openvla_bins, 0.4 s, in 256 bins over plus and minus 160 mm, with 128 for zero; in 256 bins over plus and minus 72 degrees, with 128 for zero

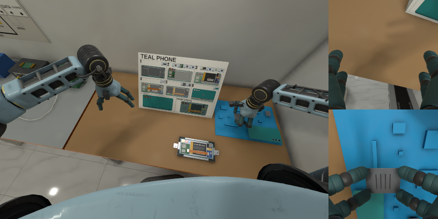R 374 44 673, 2 51 86, 17 -85 50, 34, tips 19 -25 110, 19 25 110, -19 25 110, -19 -25 110. L -206 -28 573, 0 51 86, 99 -10 6, 112, tips 19 66 131, 19 -66 131, -19 -66 131, -19 66 131. Base. Camera 666, 0 -51 -86

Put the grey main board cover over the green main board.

46 163 107 128 128 128 44 128 128 128 128 128 128 128 128 128 128 128 128 128 128 128 128 128 128 255 128 128 128 128 128 128 128 128 128 128 128 128 128 128 128
